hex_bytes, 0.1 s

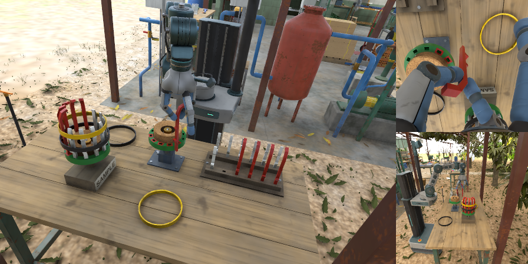R -24 410 696, 0 100 0, -88 0 -48, 3, tips 0 -10 157, 97 0 156, 0 12 157, -97 0 156. Base. Camera 714, 6 56 83, 99 -10 0

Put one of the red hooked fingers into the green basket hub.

6F38C87E58028018D9FFF800800800800800800800800800800800800800800800
